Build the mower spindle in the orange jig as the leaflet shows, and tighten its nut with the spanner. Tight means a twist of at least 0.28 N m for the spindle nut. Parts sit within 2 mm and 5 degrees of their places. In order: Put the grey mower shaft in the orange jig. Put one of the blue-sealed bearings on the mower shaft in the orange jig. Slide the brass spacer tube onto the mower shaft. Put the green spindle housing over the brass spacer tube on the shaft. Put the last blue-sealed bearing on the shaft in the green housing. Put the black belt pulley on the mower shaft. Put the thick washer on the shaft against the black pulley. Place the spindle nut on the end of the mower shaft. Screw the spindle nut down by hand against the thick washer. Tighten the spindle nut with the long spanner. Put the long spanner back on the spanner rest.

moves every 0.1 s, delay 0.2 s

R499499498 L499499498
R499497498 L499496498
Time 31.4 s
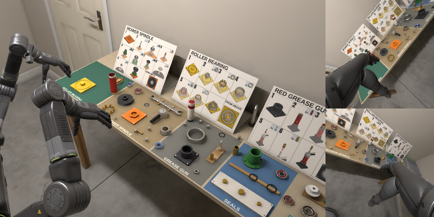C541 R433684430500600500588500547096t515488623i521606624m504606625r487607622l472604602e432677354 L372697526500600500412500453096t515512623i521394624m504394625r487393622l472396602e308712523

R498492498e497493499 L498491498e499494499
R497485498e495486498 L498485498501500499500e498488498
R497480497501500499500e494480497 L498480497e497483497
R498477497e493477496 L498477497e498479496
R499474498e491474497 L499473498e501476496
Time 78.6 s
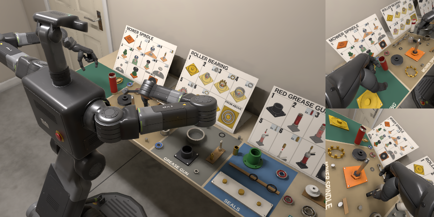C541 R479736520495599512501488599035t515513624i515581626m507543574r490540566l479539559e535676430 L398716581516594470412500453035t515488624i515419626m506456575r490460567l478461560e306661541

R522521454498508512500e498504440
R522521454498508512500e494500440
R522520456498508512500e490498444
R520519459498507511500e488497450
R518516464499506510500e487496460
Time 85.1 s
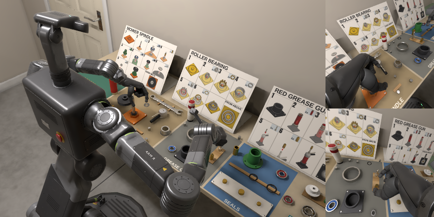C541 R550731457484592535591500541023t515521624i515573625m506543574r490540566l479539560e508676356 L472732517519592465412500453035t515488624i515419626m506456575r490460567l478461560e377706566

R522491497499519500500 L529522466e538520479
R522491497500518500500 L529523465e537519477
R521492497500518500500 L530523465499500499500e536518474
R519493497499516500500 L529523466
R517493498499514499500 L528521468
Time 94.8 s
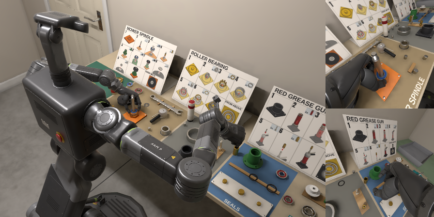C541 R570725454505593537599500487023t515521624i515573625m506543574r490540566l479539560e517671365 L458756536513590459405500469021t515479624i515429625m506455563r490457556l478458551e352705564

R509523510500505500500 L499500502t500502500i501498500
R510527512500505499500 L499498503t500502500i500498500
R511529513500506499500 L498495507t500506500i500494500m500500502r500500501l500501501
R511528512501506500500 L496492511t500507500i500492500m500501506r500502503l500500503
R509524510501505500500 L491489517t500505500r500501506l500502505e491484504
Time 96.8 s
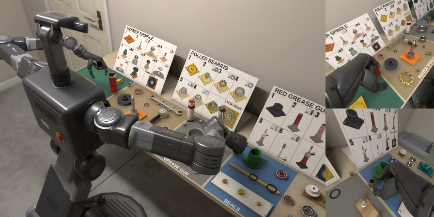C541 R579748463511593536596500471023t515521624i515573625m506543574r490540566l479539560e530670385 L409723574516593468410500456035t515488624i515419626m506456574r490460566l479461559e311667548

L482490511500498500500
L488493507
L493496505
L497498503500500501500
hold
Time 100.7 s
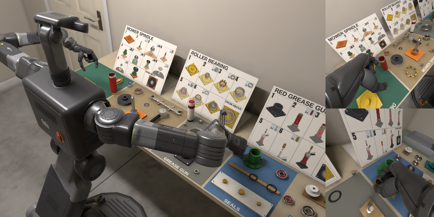C541 R582756468511593536596500471009t515530624i515563625m507544570r490540562l479540556e533672393 L398717581516594469412499453035t515488624i515419626m506456574r490460566l479461559e306661541

R492477504500498500500
R489470506500497500500m500500497r500501497l500500498
R483465509500495501500
R477464513500493501500m500500497r500501498l500501498
R471469516500491500500
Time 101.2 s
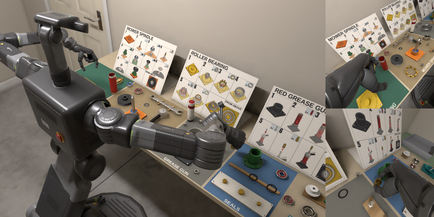C541 R577743471509593537597500476009t515530624i515563625m507544566r490541558l479540553e531669389 L398717581516594469412499453035t515488624i515419626m506456574r490460566l479461559e306661541

R465473520500490500500m500501498r499501498e499491499
R461480522500489500500e501492503
R457485524500487500500m500501499l500501499e502493506
R454490525500486501500
R454490526500486501500
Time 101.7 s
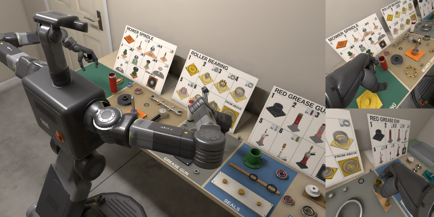C541 R557730481502593538600500495009t515530624i515563625m507545563r490542556l478541551e531665389 L398717581516594469412499453035t515488624i515419626m506456574r490460566l479461559e306661541

R454490526500486500500
R453492526500487500500
R453492527500486501500
R453492526500486501500e506490529
R454491525500486500500e504489534
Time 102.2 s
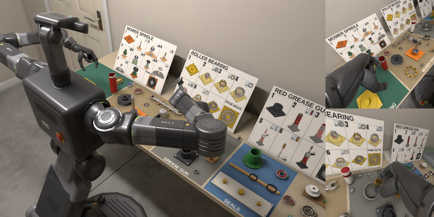C541 R534726494494593537598500517009t515530624i515563625m507545563r490542556l478542551e533663397 L398717581516594469412499453035t515488624i515419626m506456574r490460566l479461559e306662541

R453491526501486500500e503490536
R454492526500487501500
R453491526500486501500
R453490526500486500500
R453491525500486500500
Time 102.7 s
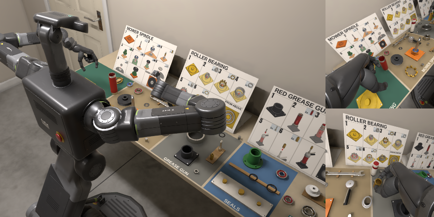C541 R509722508484593534591500541009t515530624i515563625m507545563r490542556l478542551e536658415 L398717581516594469412499453035t515488624i515419626m506456574r490460566l479461559e306661541

R454491525501487501500e492491542
R454491526501486501500e489489542
R454492526500486500500
R454493525500486500500
R457495523500488500500
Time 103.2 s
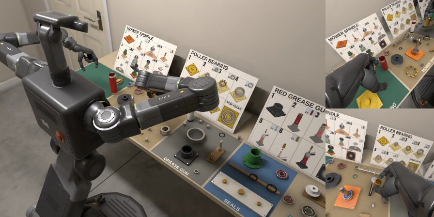C541 R481717524476593528576500565009t515530624i515563625m507545563r490542556l478542551e531653443 L398717581516594469412499453035t515488624i515419626m506456574r490460566l479461559e306661541

R463498520501489501500
R469501516501491501500
R477502512500493500500
R484503508500495500500
R490504505501497500500
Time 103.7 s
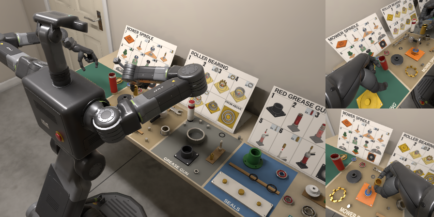C541 R461717534471593523562500578009t515530624i515563625m507545563r490542556l478542551e523653459 L398717581516594469412499453035t515488624i515419626m506456574r490460566l479461559e306661541

R496503502
R500501500
R501500499500500501500
hold
hold
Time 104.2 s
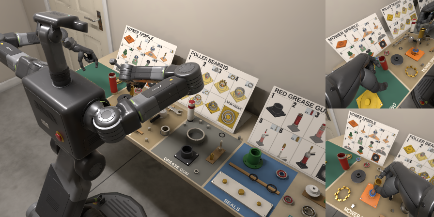C541 R459719536470593523560500580009t515530624i515563625m507545563r490542556l478542551e522655462 L398717581516594469412499453035t515488624i515419626m506456574r490460566l479461559e306661541

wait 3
R501498498
hold
hold
R501499499
hold
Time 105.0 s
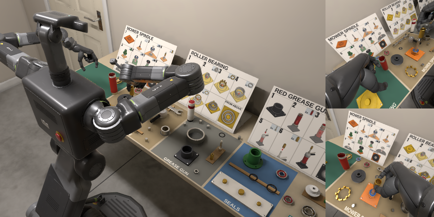C541 R459718535469592523560500580009t515530624i515563625m507545563r490542556l478542551e522655461 L398717581516594469412499453035t515488624i515419626m506456574r490460566l479461559e306661541

hold
R501500499
R501501499
R501504499
R501506499501500499500
R501509499
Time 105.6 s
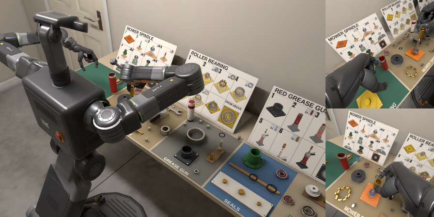C541 R459719535470592523560500580009t515530624i515563625m507545563r490542556l478542551e522655461 L398717581516594469412499453035t515488624i515419626m506456574r490460566l479461559e306661541

R500512499e499506504
R501516499e499507504
R501518499
R500523499
R500526499
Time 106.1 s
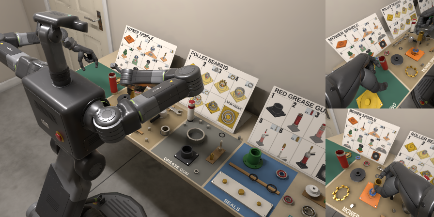C541 R459726535470593523560499580009t515530624i515563625m507545563r490542556l478542551e522659463 L398717581516594469412499453035t515488624i515419626m506456574r490460566l479461559e306661541

R501529499
R501528499
R501525499
R500520499
R500513499
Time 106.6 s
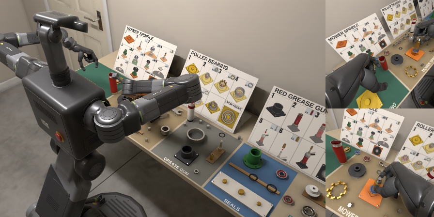C541 R459739535470593523560499580009t515530624i515563625m507545563r490542556l478542551e522668464 L398717581516594469412499453035t515488624i515419626m506456574r490460566l479461559e306661541

R500508499
R501504499
R501502499
hold
hold
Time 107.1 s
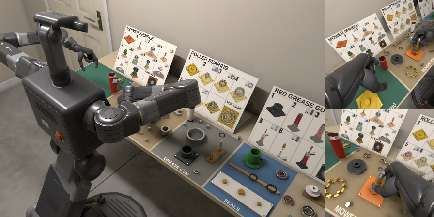C541 R459746535470593523560499580009t515530624i515563625m507545563r490542556l478542551e521674465 L398717581516594469412499453035t515488624i515419626m506456574r490460566l479461559e306661541

Rt500508498i501492498r500501500
Rt500503499i500497499
Rt500499500i500501500r500499500
Rt500499500i500501500r500499500
Rt500498500i500502500
Rt500498500i500502500
Rt500494500i500506500m500500502r500500501l500499501
Rt500494500i500507500m500499505r500499504
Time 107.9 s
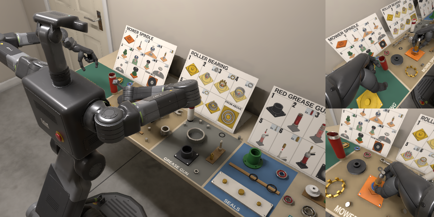C541 R459746535470593523560499580013t515527624i515566625m507545563r490542556l478542551e521674465 L398717581516594469412499453035t515488624i515419626m506456574r490460566l479461559e306661541

Rt500495500i500506500m500500506l501498505
Rm499500506r500499507l501499504
Rm499500506
Rr500500504l501499503
Rm500499503r500500502l501499503
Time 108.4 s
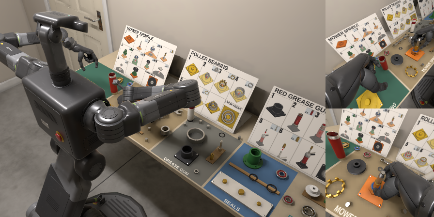C541 R459746535470593523560499580023t515521624i515573625m506544571r490540563l478540556e521674465 L398717581516594469412499453035t515488624i515419626m506456574r490460566l479461559e306661541

R501498498r500500502
R503497497m500500501l500500502
R507495495
R512492491
R519490486
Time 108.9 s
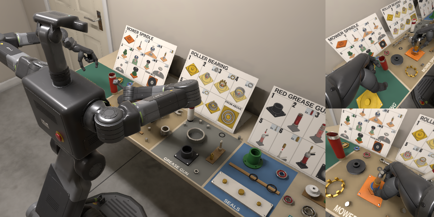C541 R460745535470593523560499580023t515521624i515573625m506543574r490540566l479539559e522673464 L398717581516594469412499453035t515488624i515419626m506456574r490460566l479461559e306661541

R526490482500502500500t500496500i500503500
R534490477500503500500t500491500i500509500e518485466
R540490474500504500500t500486500i500514500
R544493472500505500500t501488500i500512500
R546496471499506500500t500492500
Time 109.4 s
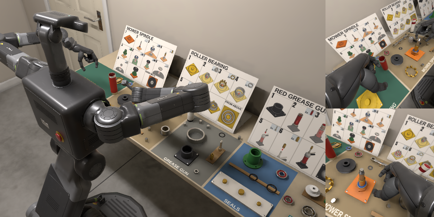C541 R475740525472593525563499577034t515513624i515581625m506544574r490540566l479539559e531667447 L398717581516594469412499453035t515488624i515419626m506456574r490460566l479461559e306661541

R549498471499507500500
R549500471499507500500
R550500471500507500500e504503443
R550500470500508500500e500505444
R550501470499508500500
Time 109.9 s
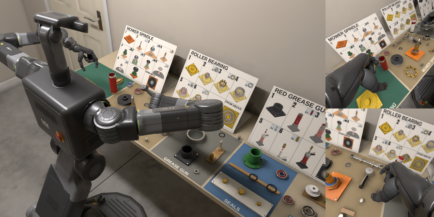C541 R498740511474593527571500570046t515505624i515588625m506544574r490540566l479539559e536665425 L398717581516594469412500453035t515488624i515419626m506456574r490460566l479461559e306661541

R550501471499508500500e493506451
R549500472500507500500
R550500470499507500500
R551499471499508500500
R550500471500508500500
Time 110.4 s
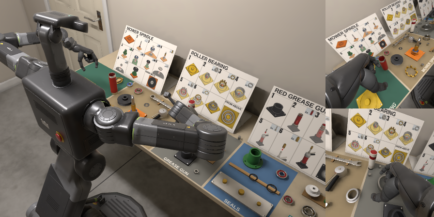C541 R527740494478593530581500558046t515505624i515588625m506544574r490540566l479539559e532668393 L398717581516594469412500453035t515488624i515419626m506456574r490460566l479461559e306661541

R549501471500508499500
R550501471499508499500
R550500472499507500500
R550500472500507500500
R549500472500508500500
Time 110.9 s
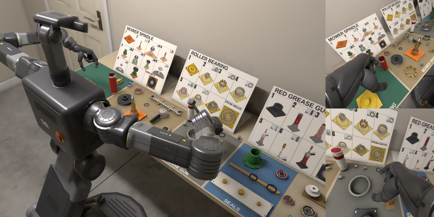C541 R553740479483593532589501546046t515505624i515588625m506544574r490540566l479539559e527669379 L398717581516594469412500453035t515488624i515419626m506456574r490460566l479461559e306661541

R549500471499508500500
R549500472499508499500
R549500472499508499500
R547501473499507500500
R543502476500506500500
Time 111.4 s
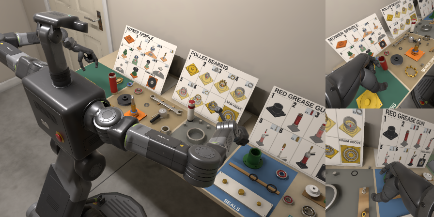C541 R580741463488594533594501533046t515505624i515588625m506544574r490540566l479539559e525670375 L398717581516594469412500453035t515488624i515419626m506456574r490460566l479461559e306661541

R537503479500506499500
R530503483500505499500
R522503487499504499500e505497507
R516502492
R510501496500502500500
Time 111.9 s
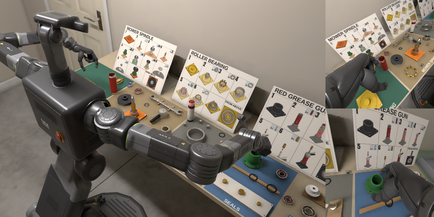C541 R598743453491594534597501524046t515505624i515588625m506544574r490540566l479539559e526669379 L398717581516594469412499453035t515488624i515419626m506456574r490460566l479461559e306661541

R504502498
hold
hold
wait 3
R499500501
hold
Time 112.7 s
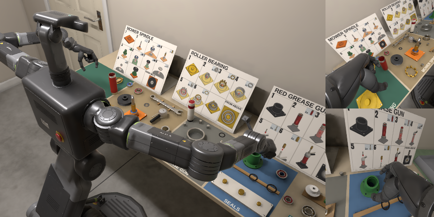C541 R601743451491594534597501523046t515505624i515588625m506544574r490540566l479539559e527669380 L398717581516594469412499453035t515488624i515419626m506456574r490460566l479461559e306661541

hold
hold
R500501502
R501504503
R501508505
R501511507500500499500
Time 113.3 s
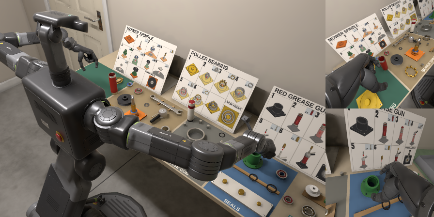C541 R600744452491594534597501523046t515505624i515588625m506544574r490540566l479539559e528669381 L398717581516594469412499453035t515488624i515419626m506456574r490460566l479461559e306661541

R500513508
R500513508
R499511508
R499508506t500504500i500497500
R500505503500499500500t500506500i500495500
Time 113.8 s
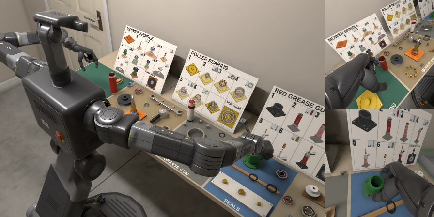C541 R600751456492594534597500523046t515505624i515588625m506544574r490540566l479539559e530671385 L398717581516594469412499453035t515488624i515419626m506456574r490460566l479461559e306661541

R500503502500498500500i500495500
Rt501505500i500495500
Rt501504500i500495500
R500499500500501500500t500504500i500495500
Rt500504500i500499500
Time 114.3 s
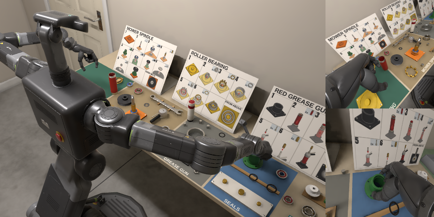C541 R600752457492594534597500525035t515512624i515582625m506544574r490540566l479539559e530671387 L398717581516594469412499453035t515488624i515419626m506456574r490460566l479461559e306661541

Ri500501500
R499499500500501500500t500504500i500501500
Ri500494500
R500499500t501512498i501485498m500500497r500500498l500501498
Rt502520496i502477496r500500497l501500497
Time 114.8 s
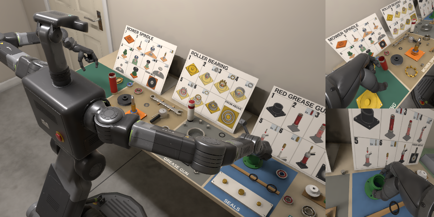C541 R600752457492594534597500523032t515516624i515581625m506544574r490540566l479539559e530671387 L398717581516594469412499453035t515488624i515419626m506456574r490460566l479461559e306661541

Rt501522496i502477496m500500497
Rt501524495i502476495m500500497r500500497l501501498
R500497500t502524495m500500497r500500497l501500498
R499495500m500500497l500500498
R496490502500499500500m500500497r500500497l500500498
R492484505
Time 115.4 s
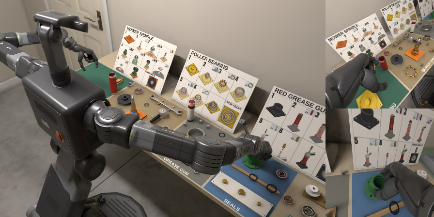C541 R600752457492594534597500523029t515517624i514578625m506544569r490540561l479540555e530671386 L398717581516594469412499453035t515488624i515419626m506456574r490460566l479461559e306661541

R486478508500498500500m500500497r500501497l500501498
R481471511500496500500
R474467515500495500500m500500497r500501498l500501498
R469466518500494500500
R463468521500493500500
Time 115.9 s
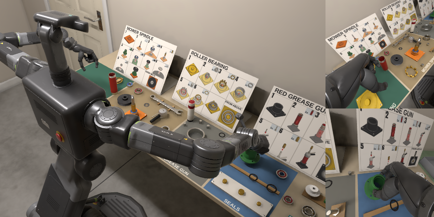C541 R594742461491594533596500527029t515517624i514578625m506544565r490541558l479540552e527669380 L398717581516594469412499453035t515488624i515419626m506456574r490460566l479461559e306661541

R460471523500493500500t502524495m500501499r500501499l500501499
R456476524500492500500
R455481526500492500500
R453485527500491501500r499501499e501495504
R452489527500491501500e504493507 Le499503499
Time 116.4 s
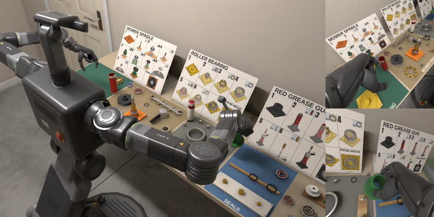C541 R573728472487594532592499539030t515517624i514578625m506545563r490542557l478542551e525667376 L398717581516594469412499453035t515488624i515419626m506456574r490460566l479461559e306661541

R451490528500491501500
R451491528500491500500
R450490528500491500500
R451491527500491501500
R451490527500491501500e510491524
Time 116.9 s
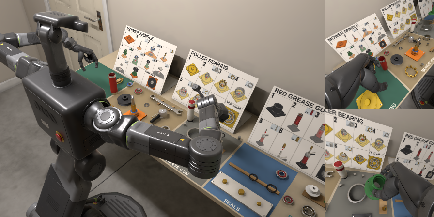C541 R547722487482594529585499553030t515517624i514578625m506545563r490542556l478542551e528664382 L398717581516594469412499453035t515488624i515419626m506456574r490460566l479461559e306662541

R451490527500491500500e510488529 Le499500499
R451491528500491500500e510487534
R452492527500491500500e509490536
R451489528501491501500e507487540
R451490527500491501500
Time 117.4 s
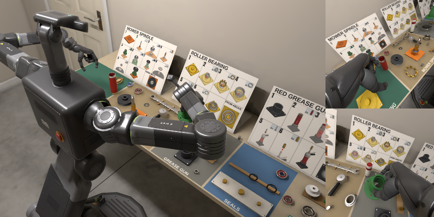C541 R523719500478594526576500565030t515517624i514578625m506545563r490542556l478542551e533660395 L398717581516594469412499453035t515488624i515419626m506456574r490460566l479461559e306662541

R452490527500491500500
R451490527500491500500
R452491526500491501500
R452491526500491501500t501524495r500501500e492488551
R452491526501491500500e489489551
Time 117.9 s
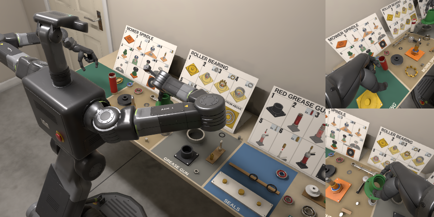C541 R494714516474594522563500577030t515517624i514578625m506545563r490542556l478542551e535653424 L398717581516594469412499453035t515488624i515419626m506456574r490460566l479461559e306662541

R454492526501492500500e486490549
R457497524500492500500
R460499521501493500500
R467502517501494501500
R475503513500495501500
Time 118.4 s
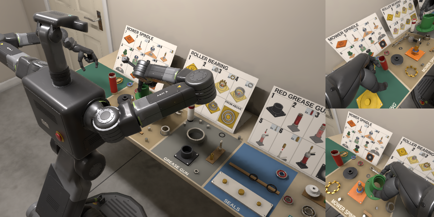C541 R469711530471594517551500586030t514517624i514578625m506545563r490543556l478542551e527649449 L398717581516594469412499453035t515488624i515419626m506456574r490460566l479461559e306662541

R484504508500497500500
R490503505501498500500
R496502502
R499501500
hold
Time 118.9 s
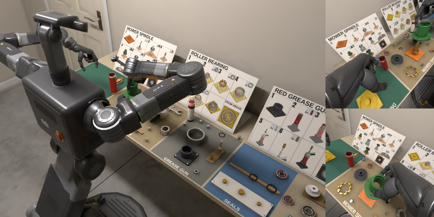C541 R459714536469594516545500589030t514517624i514578625m506545563r490543556l478542551e524651458 L398717581516594469412499453035t515488624i515419626m506456574r490460566l479461559e306662541

hold
hold
hold
R501498498
R501498497
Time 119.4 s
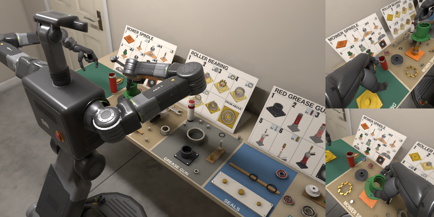C541 R458714536469594516545500589030t514517624i514578625m506545563r490543556l478542551e524652458 L398717581516594469412499453035t515488624i515419626m506456574r490460566l479461559e306662541

hold
hold
R501498499
hold
hold
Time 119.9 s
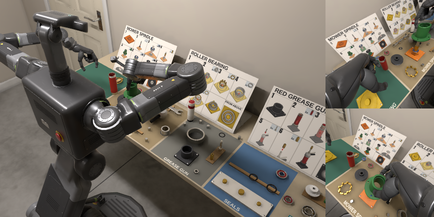C541 R459714535469594516545500589030t514517624i514578625m506545563r490543556l478542551e524652458 L398717581516594469412499453035t515488624i515419626m506456574r490460566l479461559e306662541

hold
R500500499499500499500
R500502499
R499505499
R500508499
R500511499
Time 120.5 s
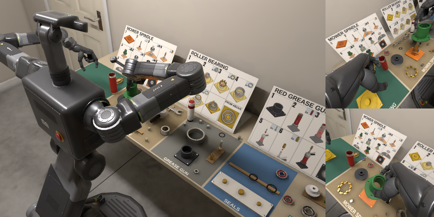C541 R458716536470594515545500589030t514517624i514578625m506545563r490543556l478542551e523652459 L398717581516594469412499453035t515488624i515419626m506456574r490460566l479461559e306662541

R500514499
R500517499
R501521499e499511505
R501524498e499515505
R500527499e499519506
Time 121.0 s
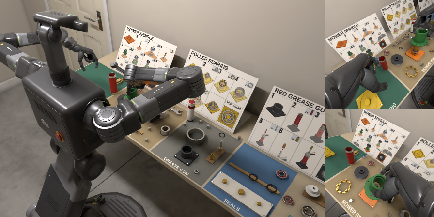C541 R458725536470594515545500589030t514517624i514578625m506545563r490543556l478542551e523658460 L398717581516594469412499453035t515488624i515419626m506456574r490460566l479461559e306662541

R500529499
R501525499
R501521498
R500516498
R500512499
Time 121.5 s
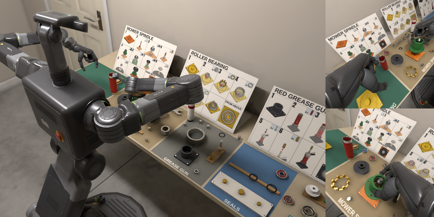C541 R458739536470594515545500589030t514517624i514578625m506545563r490543556l478542551e523668462 L398717581516594469412499453035t515488624i515419626m506456574r490460566l479461559e306662541

R501508499
R501505499
R500502499
R500501499
hold
